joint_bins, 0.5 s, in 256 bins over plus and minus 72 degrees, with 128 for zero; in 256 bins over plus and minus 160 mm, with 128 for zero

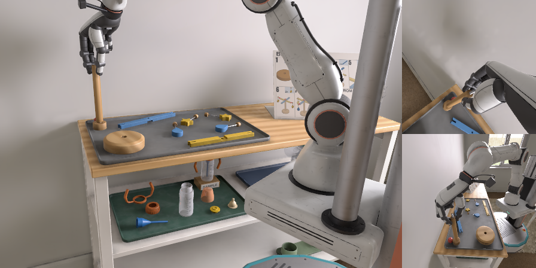R joints -22 27 66 -34 61 13, 796 243 218, 0 0 -100, 100 -2 0, 14, tips 21 47 177, 34 82 179, 9 83 178, -14 57 88, -30 57 79. Torso joints 325. Camera -208 819 431, 62 -69 -36, -73 -68 4

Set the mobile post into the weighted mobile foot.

129 122 128 135 132 112 0 128 132 126 127 125 127 128 126 127 128 129 123 127 130 125 128
